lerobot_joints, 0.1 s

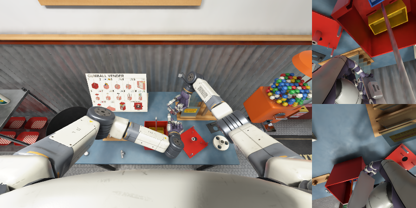R joints 43 13 -35 48 63 -101 78, 526 -93 214, -55 78 -32, 3 -36 -93, 84, tips 15 -2 124, 24 96 125, 6 97 125, -10 43 56, -22 42 50. L joints 50 1 -115 87 -10 -80 -45, 466 -88 210, 100 6 1, -3 36 93, 33, tips 15 -14 124, 15 -80 125, 6 -44 74, -10 -40 66, -22 -40 59. Torso joints 946. Base. Head 0 56. Camera 121 0 866, 56 0 -83, 0 -100 0
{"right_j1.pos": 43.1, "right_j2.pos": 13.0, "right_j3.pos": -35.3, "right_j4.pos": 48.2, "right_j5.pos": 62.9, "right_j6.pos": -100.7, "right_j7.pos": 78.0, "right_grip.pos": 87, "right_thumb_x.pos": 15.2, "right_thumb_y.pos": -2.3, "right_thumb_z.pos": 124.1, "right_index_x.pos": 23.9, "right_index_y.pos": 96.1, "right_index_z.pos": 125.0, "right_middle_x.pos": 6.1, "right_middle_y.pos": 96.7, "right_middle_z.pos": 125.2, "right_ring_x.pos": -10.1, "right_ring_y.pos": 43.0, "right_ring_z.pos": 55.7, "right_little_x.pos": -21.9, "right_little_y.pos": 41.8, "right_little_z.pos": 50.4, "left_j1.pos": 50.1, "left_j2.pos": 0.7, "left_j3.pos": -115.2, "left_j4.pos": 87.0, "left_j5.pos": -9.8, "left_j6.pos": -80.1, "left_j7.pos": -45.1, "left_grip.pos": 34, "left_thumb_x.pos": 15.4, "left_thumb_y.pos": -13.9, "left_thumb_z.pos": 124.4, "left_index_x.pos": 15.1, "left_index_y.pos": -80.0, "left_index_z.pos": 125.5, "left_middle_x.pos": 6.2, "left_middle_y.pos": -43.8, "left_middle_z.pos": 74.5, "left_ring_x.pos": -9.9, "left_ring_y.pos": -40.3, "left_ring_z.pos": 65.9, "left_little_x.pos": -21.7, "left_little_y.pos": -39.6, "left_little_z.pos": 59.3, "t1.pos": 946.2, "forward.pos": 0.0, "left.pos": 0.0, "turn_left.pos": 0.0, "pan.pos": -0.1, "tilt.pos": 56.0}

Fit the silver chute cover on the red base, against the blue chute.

{"right_j1.pos": 43.2, "right_j2.pos": 13.0, "right_j3.pos": -35.3, "right_j4.pos": 48.1, "right_j5.pos": 62.9, "right_j6.pos": -100.7, "right_j7.pos": 78.0, "right_grip.pos": 72, "right_thumb_x.pos": 16.0, "right_thumb_y.pos": 11.8, "right_thumb_z.pos": 125.1, "right_index_x.pos": 23.7, "right_index_y.pos": 87.3, "right_index_z.pos": 125.9, "right_middle_x.pos": 6.0, "right_middle_y.pos": 89.7, "right_middle_z.pos": 125.2, "right_ring_x.pos": -10.2, "right_ring_y.pos": 43.2, "right_ring_z.pos": 55.5, "right_little_x.pos": -21.2, "right_little_y.pos": 41.0, "right_little_z.pos": 50.9, "left_j1.pos": 50.4, "left_j2.pos": 0.7, "left_j3.pos": -114.7, "left_j4.pos": 85.6, "left_j5.pos": -9.3, "left_j6.pos": -78.9, "left_j7.pos": -45.2, "left_grip.pos": 35, "left_thumb_x.pos": 15.4, "left_thumb_y.pos": -13.6, "left_thumb_z.pos": 124.5, "left_index_x.pos": 15.4, "left_index_y.pos": -80.5, "left_index_z.pos": 125.7, "left_middle_x.pos": 6.2, "left_middle_y.pos": -43.8, "left_middle_z.pos": 74.6, "left_ring_x.pos": -9.9, "left_ring_y.pos": -40.3, "left_ring_z.pos": 66.0, "left_little_x.pos": -21.5, "left_little_y.pos": -39.6, "left_little_z.pos": 59.4, "t1.pos": 946.3, "forward.pos": 0.0, "left.pos": 0.0, "turn_left.pos": 0.0, "pan.pos": -0.2, "tilt.pos": 56.0}
